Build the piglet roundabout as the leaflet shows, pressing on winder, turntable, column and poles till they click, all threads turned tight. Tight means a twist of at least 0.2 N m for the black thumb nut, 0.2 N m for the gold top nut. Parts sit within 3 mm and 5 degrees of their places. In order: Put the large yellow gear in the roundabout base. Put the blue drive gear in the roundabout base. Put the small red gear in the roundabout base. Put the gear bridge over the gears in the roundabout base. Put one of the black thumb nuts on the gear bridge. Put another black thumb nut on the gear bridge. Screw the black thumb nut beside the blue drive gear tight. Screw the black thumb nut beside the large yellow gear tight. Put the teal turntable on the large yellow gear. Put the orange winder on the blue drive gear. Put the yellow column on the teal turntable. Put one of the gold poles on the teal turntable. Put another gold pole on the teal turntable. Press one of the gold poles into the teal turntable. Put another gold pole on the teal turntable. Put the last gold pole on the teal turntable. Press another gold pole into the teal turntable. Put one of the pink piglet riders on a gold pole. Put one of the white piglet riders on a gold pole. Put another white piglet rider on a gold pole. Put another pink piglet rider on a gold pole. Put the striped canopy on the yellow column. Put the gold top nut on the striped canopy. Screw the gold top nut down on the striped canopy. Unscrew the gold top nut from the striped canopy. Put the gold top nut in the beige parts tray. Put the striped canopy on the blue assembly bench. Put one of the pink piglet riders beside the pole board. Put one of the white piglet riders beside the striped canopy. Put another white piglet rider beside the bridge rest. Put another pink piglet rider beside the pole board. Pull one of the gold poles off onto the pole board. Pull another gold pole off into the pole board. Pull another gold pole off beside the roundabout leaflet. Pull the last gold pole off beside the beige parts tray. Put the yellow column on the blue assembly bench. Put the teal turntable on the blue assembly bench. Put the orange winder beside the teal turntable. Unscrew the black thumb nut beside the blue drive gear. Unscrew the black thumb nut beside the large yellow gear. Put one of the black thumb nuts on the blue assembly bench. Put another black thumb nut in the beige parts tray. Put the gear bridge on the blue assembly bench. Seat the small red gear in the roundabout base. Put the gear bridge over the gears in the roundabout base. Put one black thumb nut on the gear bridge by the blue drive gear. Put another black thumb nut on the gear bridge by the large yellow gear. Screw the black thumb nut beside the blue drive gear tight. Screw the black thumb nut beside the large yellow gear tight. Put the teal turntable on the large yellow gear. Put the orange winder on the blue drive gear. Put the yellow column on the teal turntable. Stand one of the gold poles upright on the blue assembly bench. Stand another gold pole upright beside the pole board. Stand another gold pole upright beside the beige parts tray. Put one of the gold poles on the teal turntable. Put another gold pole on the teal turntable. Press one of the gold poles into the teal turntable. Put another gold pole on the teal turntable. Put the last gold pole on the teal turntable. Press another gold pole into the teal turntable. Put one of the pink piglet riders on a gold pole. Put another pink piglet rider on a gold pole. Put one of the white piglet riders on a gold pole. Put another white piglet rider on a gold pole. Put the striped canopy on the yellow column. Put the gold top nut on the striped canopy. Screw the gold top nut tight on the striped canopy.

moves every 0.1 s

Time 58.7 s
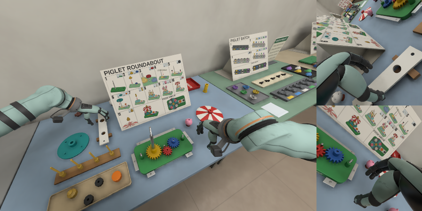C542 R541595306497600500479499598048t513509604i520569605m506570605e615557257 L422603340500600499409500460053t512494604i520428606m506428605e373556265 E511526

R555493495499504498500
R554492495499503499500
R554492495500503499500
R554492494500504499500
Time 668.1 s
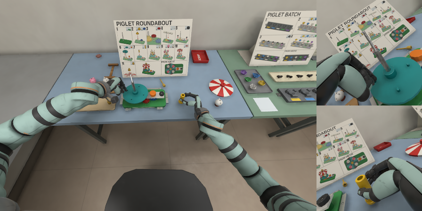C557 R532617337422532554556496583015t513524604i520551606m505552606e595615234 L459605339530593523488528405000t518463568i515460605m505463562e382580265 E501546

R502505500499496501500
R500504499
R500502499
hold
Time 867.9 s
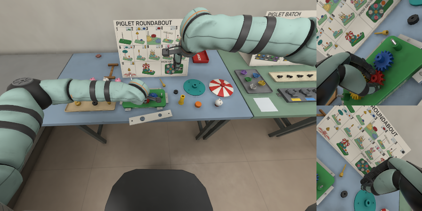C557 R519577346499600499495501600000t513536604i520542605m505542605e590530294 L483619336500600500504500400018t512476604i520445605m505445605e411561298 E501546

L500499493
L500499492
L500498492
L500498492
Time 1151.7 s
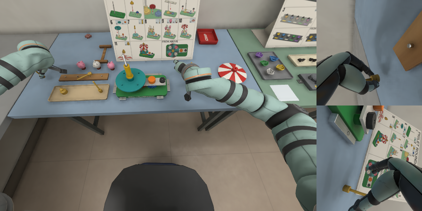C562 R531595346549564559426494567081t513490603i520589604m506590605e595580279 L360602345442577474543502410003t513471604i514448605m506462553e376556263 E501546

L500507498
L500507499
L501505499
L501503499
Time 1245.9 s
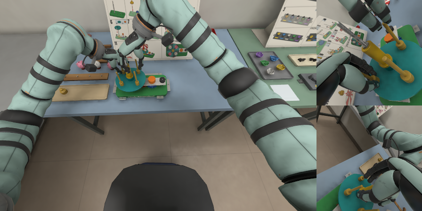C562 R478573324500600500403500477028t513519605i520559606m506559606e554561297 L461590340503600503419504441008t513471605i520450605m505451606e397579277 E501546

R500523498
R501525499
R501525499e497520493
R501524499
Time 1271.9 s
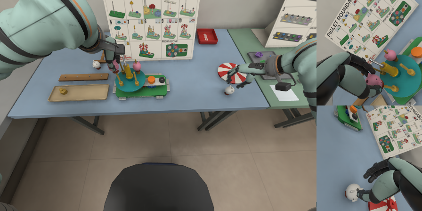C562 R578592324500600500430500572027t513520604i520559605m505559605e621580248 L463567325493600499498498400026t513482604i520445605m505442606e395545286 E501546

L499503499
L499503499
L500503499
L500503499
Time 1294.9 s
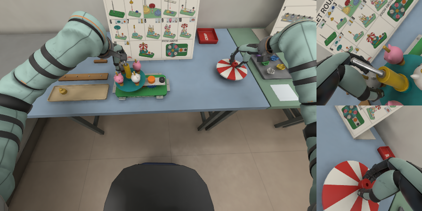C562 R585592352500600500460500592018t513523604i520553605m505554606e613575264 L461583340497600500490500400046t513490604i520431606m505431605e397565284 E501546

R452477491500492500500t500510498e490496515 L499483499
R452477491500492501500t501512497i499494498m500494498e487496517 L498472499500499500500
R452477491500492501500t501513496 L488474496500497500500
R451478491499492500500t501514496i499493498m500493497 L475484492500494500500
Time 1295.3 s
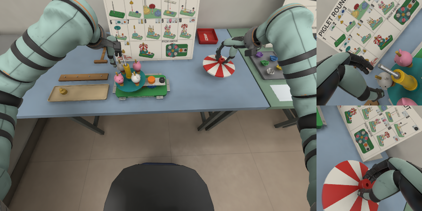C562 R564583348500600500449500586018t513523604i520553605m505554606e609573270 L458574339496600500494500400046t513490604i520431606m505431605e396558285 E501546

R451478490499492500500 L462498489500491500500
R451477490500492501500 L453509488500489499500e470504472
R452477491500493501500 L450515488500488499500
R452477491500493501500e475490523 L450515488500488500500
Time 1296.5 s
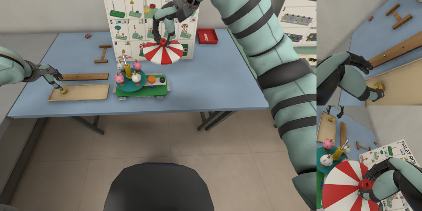C562 R501556338501600500423501563018t513523604i520553605m505554605e576553296 L394593325500600500545500411046t513490604i520431606m505431605e366549240 E501546

R452483491500493501500e460487509 L475507493500494500500
R452486490501493501500e459488505 L492501496
R452489490501492501500e458490503 L500498498
R453492490500492501500e459492500
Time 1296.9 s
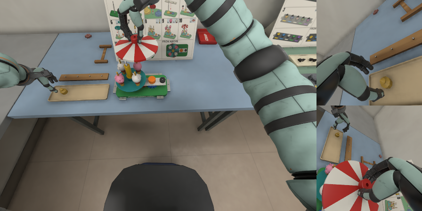C562 R479551334500600499416501554018t513523604i520553605m505554605e558547299 L390595324500600500548500412046t513490604i520431606m505431605e365548236 E501546

R464500492500495501500
R478505495501497501500
R490505497
hold
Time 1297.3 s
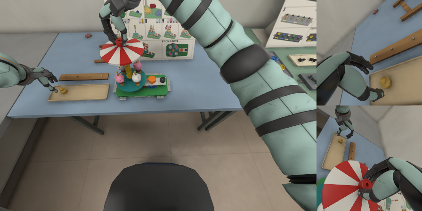C562 R470553332500600500414500550018t513523604i520553605m505554605e549546299 L390595324500600500548500412046t513490604i520431606m505431605e366548236 E501546

hold
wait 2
Rt500513497
R503498498
L502498498
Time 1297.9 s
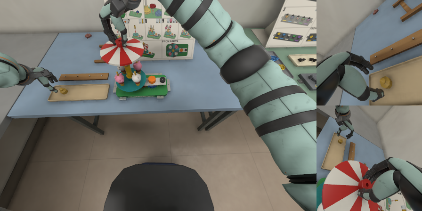C562 R470553332500600500414500550018t513522605i520553605m505554605e549547299 L390595324500600500548500412046t513490604i520431606m505431605e366548236 E501546

hold
hold
hold
R500499498501498500500
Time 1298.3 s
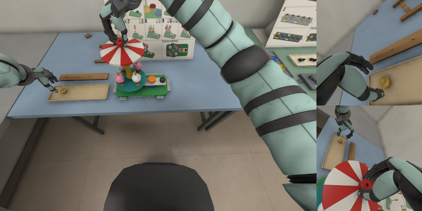C562 R470553332500600500413500550018t512522605i520553605m505554605e549547299 L390595323500600500548500412046t513490604i520431606m505431605e366548237 E501546

R499500497502497499500
R500501497
R501501498
R501501499
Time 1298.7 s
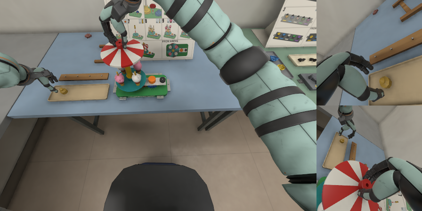C562 R470554332501600502412500548018t512522605i520553605m505554605e549548299 L390595323500600500548500412046t513490604i520431606m505431605e366548237 E501546

R501502499
R501503499
R501503499
hold
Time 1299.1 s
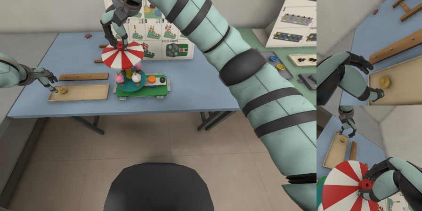C562 R470556332501600502412500548018t512522605i520553605m505554605e549549298 L390595323500600500548500412046t513490604i520431606m505431605e366548236 E501546

R501499498
hold
hold
R501508499
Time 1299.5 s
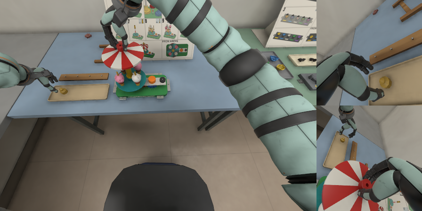C562 R469557332501600502412500548018t512522605i520553605m505554605e549549298 L390595324500600500548500412046t513490604i520431606m505431605e366548237 E501546

R501518499
R502520499
R502517499
R501512499
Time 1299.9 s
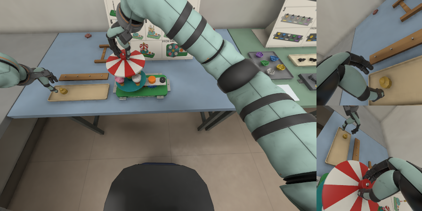C562 R470566332501600502412500548018t512523605i520553605m505554605e551555298 L390595323500600500548500412046t513490604i520431606m505431605e366548236 E501546

R501507498t500512496i499494498m500495498
hold
hold
R501500499t500514496i499493498m500494498
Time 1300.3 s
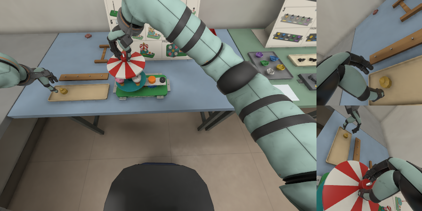C562 R469567332501600502412500548018t512523604i520553605m505554605e551557298 L390595324500600500548500412046t513490604i520431606m505431605e366548237 E501546

hold
L501499499t500496500i500503500m500502500
L502505500t500495500i500505500m500504500
L504512501501501501500t500499500i499500500m501500500
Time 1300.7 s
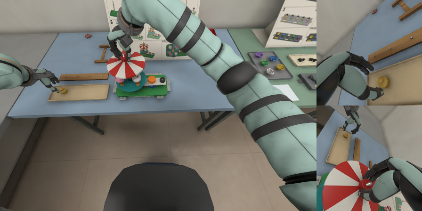C562 R469567332501600502412500548018t512523604i520553605m505554605e551557298 L391597324500600500548500412040t513487604i520434606m505434605e366549237 E501546

L503516500t500495500i499502500m500502500
L501517499t500499500i500502500m500502500
L501514499t500497500m500502500
L501509499t500492499i500506499m500504499
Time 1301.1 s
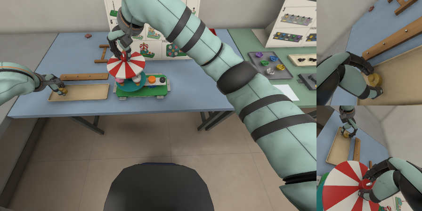C562 R469567332501600502412500548018t512523604i520553605m505554605e551557298 L391604324499600500547501412036t513484604i520436606m505435605e366555237 E501546

L501504499t499500500i500501500m500501500
Li500499500
Lm500499501
hold
Rt501510498i499495499m500495499 Lt500498500i500503500m500502500
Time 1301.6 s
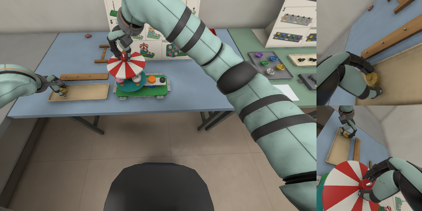C562 R469567332501600502412500548018t512523604i520553605m505554605e551557298 L391605324499600500547501412035t512484604i520436605m505436605e366556237 E501546

Rt500503500i500498500m500498500 Lt500495500i500505500m500505500
Rt500499500i500501500m500501500 Li500505500m500505500
Rt500499500i500501500 Lt500495500i500506500m500505500
Rt500499500i500502500m500502500 Lt500496500i500506500m500505500
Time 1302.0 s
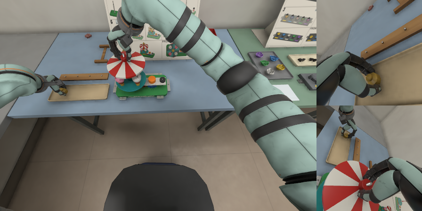C562 R469567332501600502412500548021t512521604i520554605m505555605e551557298 L391605324499600500547501412024t513479604i520443606m505442605e366556237 E501546

Rt500498500i500503500m500503500 Lt500496500i500506500m500505500
Rt500494500i500508500m500507500 Lt500501500i500501500m500505500
Rt501493500i500510500m500509500 Lt500499500i500502500m500501500
Rt501493500i500510500m500508501 Lt501494499i499504499m500501499
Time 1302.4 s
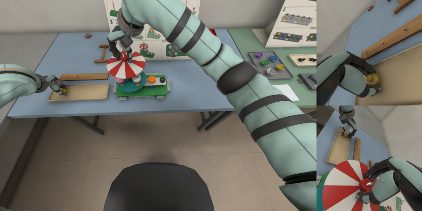C562 R469567332501600502412500548035t512515605i520562605m505563605e551557298 L391605324499600500547501412022t512480605i520445606m505445606e366556237 E501546

Rt501498500i500504500m500504500 Lt501489497i499506498m500502498
Rt500501500i500499500m501500500 L500496499t501490498i499504499m500502499
Ri500498500m500498500 L501484499i499505499m500503499
R501497499 L506472499m500504499
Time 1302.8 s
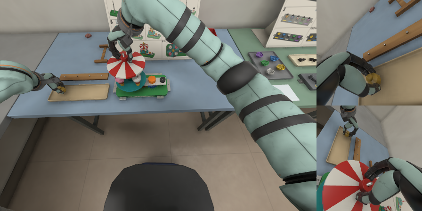C562 R470567332501600502412500548036t513515605i520563605m505564605e551557297 L392601324499600500548501412020t513478604i520445606m505445605e366554237 E501546

Rm500499500 L522468500500503500500i499507498
R502495499 L538469503500505500500t501491498
R502484499 L546471504500506500500t501490498
R504474498 L548472504500507500500t501489497m500504499
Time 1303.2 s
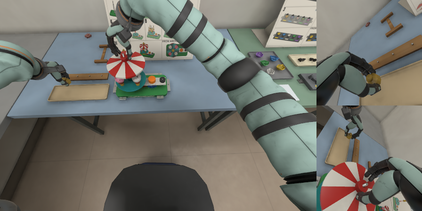C562 R470562332501600502412500548035t512515605i520563605m505563605e551554298 L408588326499600501541501409020t512478605i520445606m505445605e368550245 E501546

R519476495500502501500 L548473504500507500500t501488497i499507498
R537483493500505501500e529499502 L548472504500507499500e517508539
R548489493500507500500e538503500 L549472504500507499500
R552494493499507500500e543503497 L549472504500507500500
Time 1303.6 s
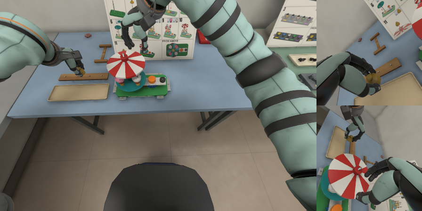C562 R486556329500600502417499555035t512515605i520563605m505563605e562552298 L429577328499600501531501405020t512478604i520445606m505445605e375552262 E501546

R553498492499507500500e545504493 L548472504500507500500
R552501492499507500500e545505490 L547472504500507499500
R552505492498507499500e545507487 L548472504500507499500
R552508492498507499500e544509483 L548472504500507500500
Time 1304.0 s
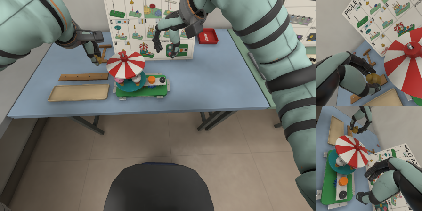C562 R508558326500600501423499564035t512515605i520563605m505563605e582554294 L450565330499600500521500402020t512478604i520445606m505445605e387547279 E501546

R552511492499507499500e543512479 L548472504501507500500
R550513492499507500500 L546474504501507499500
R544513493499506500500 L537484502500506499500
R535510495499505499500 L525495501500504500500
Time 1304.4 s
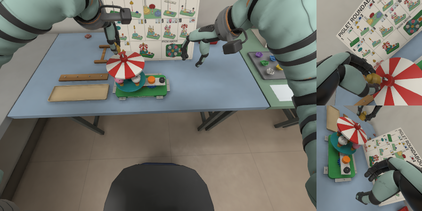C562 R528564324499600501429499571035t512515605i520563605m505563605e600559284 L467557332499600500511501401020t512478604i520445606m505445605e401539290 E501546

R519505496499503499500 L512499500
hold
hold
hold
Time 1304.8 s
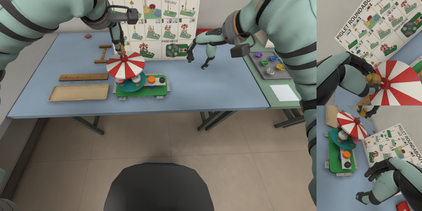C562 R531565323500600500431500572035t512515605i520563605m505563605e604560281 L469557332499600501511501401020t512478604i520445606m505445605e404539292 E501546

hold
hold
R500499499
hold
hold
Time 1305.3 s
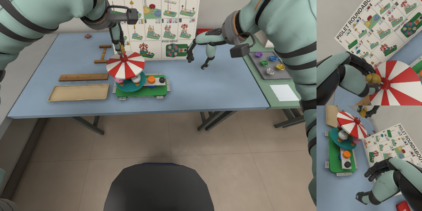C562 R531565323500600500431500572035t512515605i520563605m505563605e604560281 L469557332499600501511501401020t512478604i520445606m505445605e403539291 E501546

L501502498500500499500
L501505498
L501504499501500499500
L500503499e502511501
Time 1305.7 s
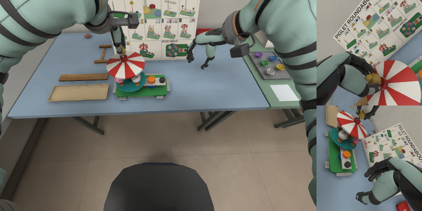C562 R531565323500600500431500572035t512515605i520563605m505563605e604560281 L470560332500600501511501401020t512478604i520445606m505445605e403541291 E501546

L500504498
L500503499
L500501499
hold
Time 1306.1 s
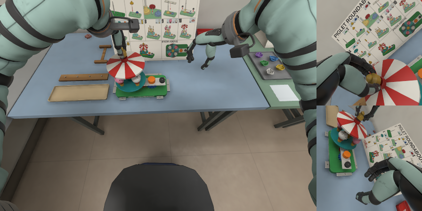C562 R531565323500600500431500572035t512515605i520563605m505563605e604560281 L470561332500600501511501401020t512478604i520445606m505445605e403543292 E501546

hold
hold
L499500499
L499502499
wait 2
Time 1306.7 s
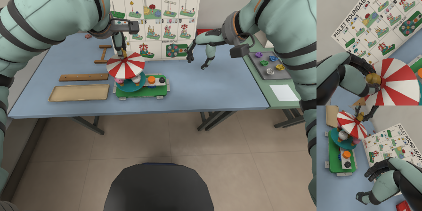C562 R531565323500600500431500572035t512515605i520563605m505563605e604560281 L469562332501600502511501401020t512478604i520445606m505445605e403544292 E501546

L501500499499519500500t502487497m500505498
L501500499499539500500t502486496i499508498e497547494
L499500499500545500500m500506498
L500500499501546500500t502486496e505542494
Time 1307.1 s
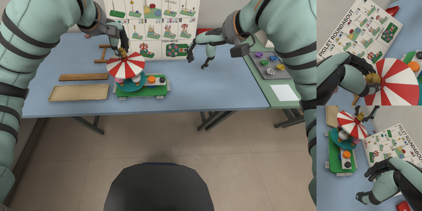C562 R531565323500600500431500572035t512515605i520563605m505563605e605560281 L470562332501600500465500406019t513477604i521446606m505445605e402557289 E501546

L501499499500546500500t500486496
L501500499500546500500e514523500
L501500499500546499500
L501500499500545499500e517506507
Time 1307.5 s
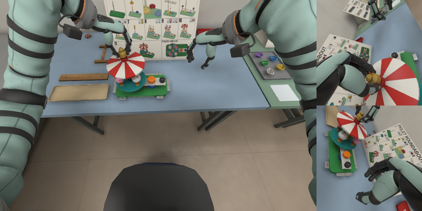C562 R531565323500600500431500572035t512515605i520563605m505563605e604560281 L470562332501600500413501450019t513478604i521446606m505446605e406567289 E501546

L501500499500545500500
L501499499500546500500e518490512
L501499498500546500500
L501499498500543500500
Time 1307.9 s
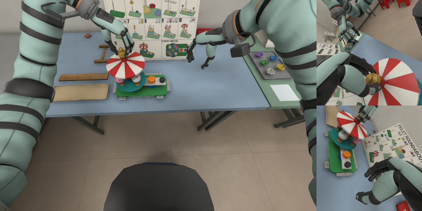C562 R531565323500600500431500572035t512515605i520563605m505563605e604560281 L470562332501600499401501517019t513478604i520446606m505446605e413562293 E501546

R500498499 L501499499500527500500e506480507
hold
hold
hold
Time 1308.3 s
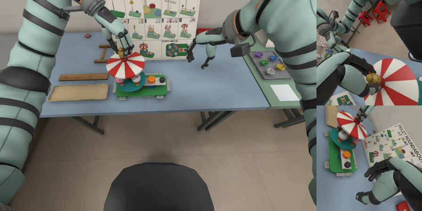C562 R531565323500600500431500572035t512515605i520563605m505563605e604560281 L470562332501600499408501540019t513478604i521446606m505446605e414557295 E501546

L501499499500497500500t500489498i499505499m500503499
L501499498500491500500t500496499i500502499m500501499
L501499498500474500500t500501500i500499500m500499500
L500500499500457500500t501501500i500498500m500499500e486521488
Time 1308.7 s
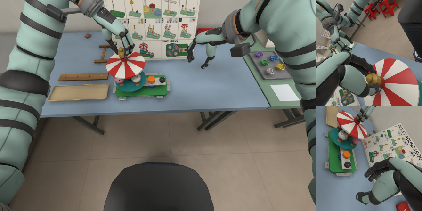C562 R531565323500600500431500572035t512515605i520563605m505563605e604560281 L470562331500600499402501521021t512480605i521446605m505446605e411560293 E501546

L500499499501449500500t501501500i500497500m500498500
L500498498501447500500t501501500i500497500m500497500e482510487
L500498498501447499500t500504500i500494500m500495500
L500498499500447499500t500503500m500495500e486490495
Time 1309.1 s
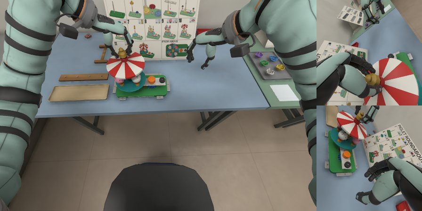C562 R531565323500600500431500572035t512515605i520563605m505563605e604560281 L470562332500600500417500444027t513482605i521442606m505442605e403564288 E501546

L500499499500447500500t500501500i499497500m500497500
L501498499501448500500e496468505
L501497499501448499500
L501498498500447499500
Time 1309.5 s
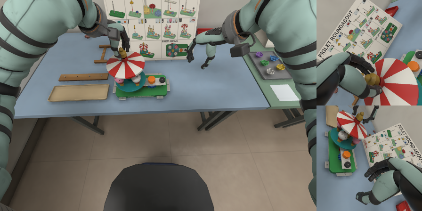C562 R531565323500600500431500572035t512515605i520563605m505563605e604560281 L470562332500600501483501402031t513483605i520439606m505439605e400549289 E501546

L501498498500447499500
L501497499500451500500
L499497500501469500500e519459503
L499497499501489500500
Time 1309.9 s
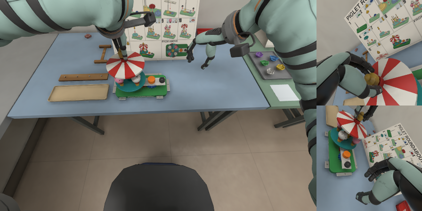C562 R531565323500600500431500572035t512515605i520563605m505563605e604560281 L470562332500600501547501412031t513483605i520439606m505439605e408525292 E501546

hold
L499499499
Lt500496500i500504500m500502501
L499498499499500499500t500494500i500506500m500504501
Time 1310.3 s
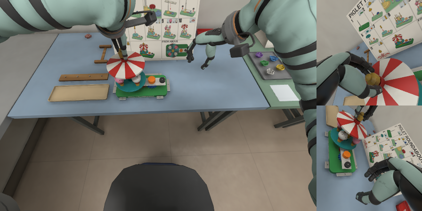C562 R531565323500600500431500572035t512515605i520563605m505563605e604560281 L470562332500600501549501413030t513482605i520440606m505439605e409524292 E501546

L499497498t500494500i500506500m500505500
L499498498t500499500i500501500m500501500
L499499499499504500500t500495499i500503499m500503499
L500499498499524500500t500490497i499505498m500505498
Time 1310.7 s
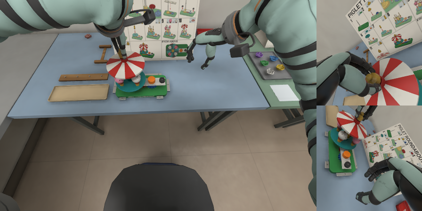C562 R531565323500600500431500572035t512515605i520563605m505563605e604560281 L469562332500600500547499411023t513478605i520443606m505442606e408525292 E501546

L500499498500544500500t501486496i499507498m500507497
L498499499500552500500t501489496i499507498e476560491
L498499499500554499500t500489497i499508499m500507498
L499499499501554499500i499507498
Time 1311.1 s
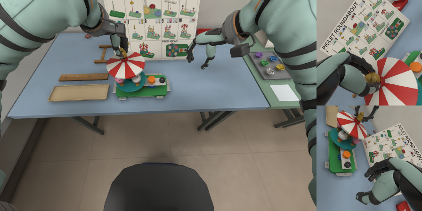C562 R531565323500600500431500572035t512515605i520563605m505563605e604560281 L470562331500600498475498403019t514476604i520444605m505443605e398547288 E501546

L500498499501554500500e500541495
L499499499500555500500t499488497
L499499499500555500500e515521505
L500499499500554500500
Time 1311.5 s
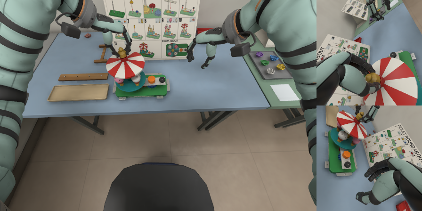C562 R531564323500600500431500572035t512515605i520563605m505563605e604560281 L469562331499600499412499453019t514476604i520445605m505444605e400560287 E501546

L500499499500554500500
L500498499500554500500e526490517
L501498499500550500500
L501498499500531500500
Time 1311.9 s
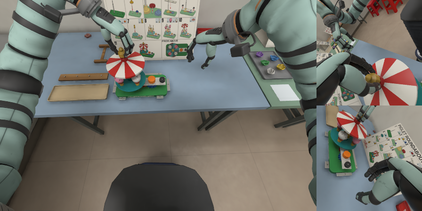C562 R531564323500600500431500572035t512515605i520563605m505563605e604559281 L469562331500600500405500531019t514476604i520445605m505444605e410556293 E501546

L501498499500511500500
hold
hold
L501498499500496501500t499490497i500504499m500504498
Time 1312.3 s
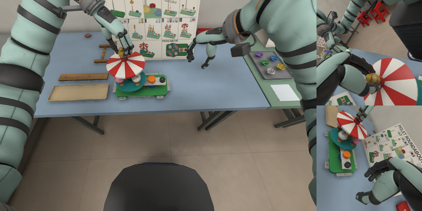C562 R531564323500600500431500572035t512515605i520563605m505563605e604559281 L469562331500600500409500541019t514477604i520445605m505444605e411554294 E501546

L501498499500490501500t499497500i500501500m500501500
L500499498500473501500t500501500i500499500m500499500
L500499498500456500500t500501500m500499500e483518488
L500499499500449500500t501501500i500498500m500498500
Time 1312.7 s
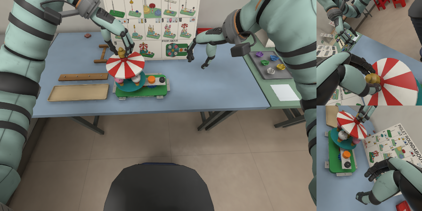C562 R531564323500600500431500572035t512515605i520563605m505563605e604560281 L469562331499600499400499502023t513479605i520444605m505442606e406559291 E501546

L500498499500447500500t501502500i500497500m500498500e481506487
L500498499501447500500t501503500i500496500m500497500
L500498499501448500500i500497500e486487494
L500498499501448499500t499502500
